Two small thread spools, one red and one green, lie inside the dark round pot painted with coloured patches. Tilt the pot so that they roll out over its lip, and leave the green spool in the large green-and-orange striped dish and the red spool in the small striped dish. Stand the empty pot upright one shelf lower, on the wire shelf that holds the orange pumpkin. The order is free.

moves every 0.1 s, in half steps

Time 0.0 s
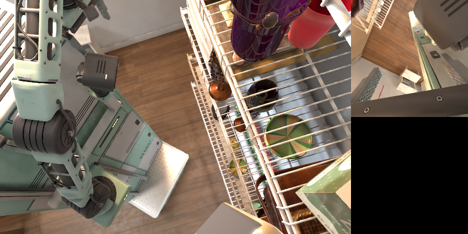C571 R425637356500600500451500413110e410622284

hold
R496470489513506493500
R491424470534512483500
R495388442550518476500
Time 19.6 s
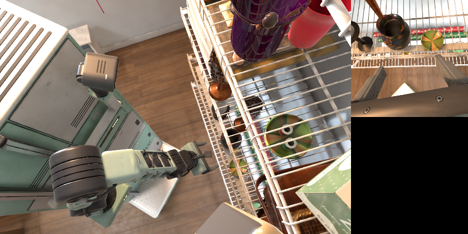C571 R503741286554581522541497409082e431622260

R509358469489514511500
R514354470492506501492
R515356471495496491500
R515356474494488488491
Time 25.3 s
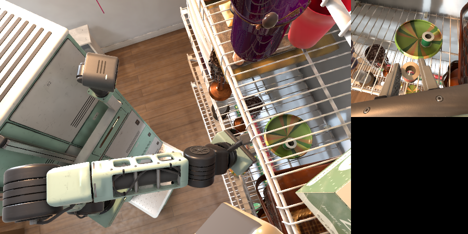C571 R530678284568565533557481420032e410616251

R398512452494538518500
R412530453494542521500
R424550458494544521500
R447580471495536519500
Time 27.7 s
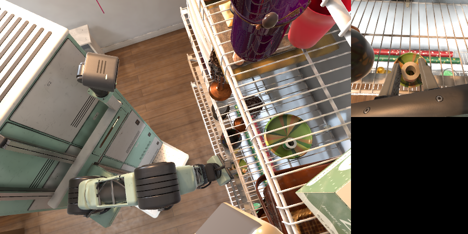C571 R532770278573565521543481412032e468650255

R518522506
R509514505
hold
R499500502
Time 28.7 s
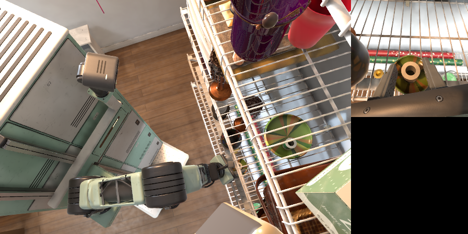C571 R534774279573564521543481412046e471654256

R493492499
R481478495
R468464492
R456454491
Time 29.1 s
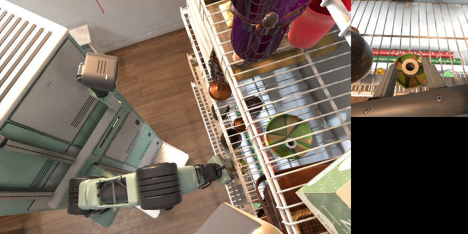C571 R531769278574564521543481412046e468650255

R444458487500500500529
R426470480
R412486476500500500540
R403494477500500500540
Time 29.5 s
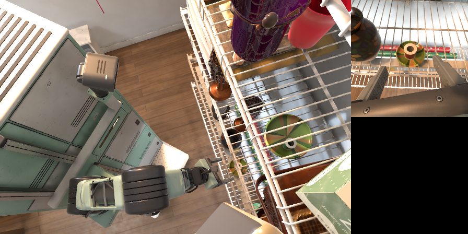C571 R516764274574564521543481412092e462643253

R421498481500500500527
R455498490
hold
hold
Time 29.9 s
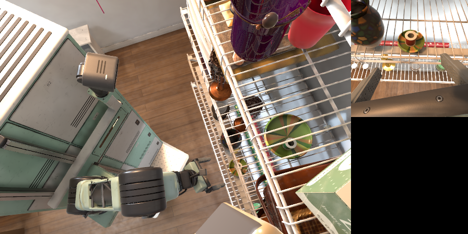C571 R508764272574564521543481412110e461641252

hold
hold
hold
hold
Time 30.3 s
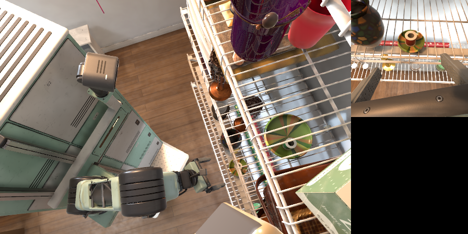C571 R508764272573564521543481412110e461641252

hold
hold
hold
hold
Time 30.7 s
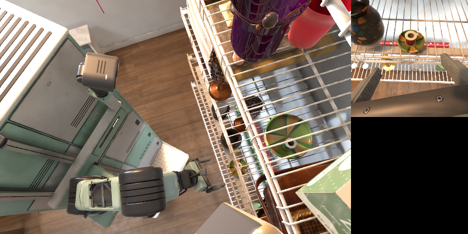C571 R508764272573564521543481412110e461641252

done
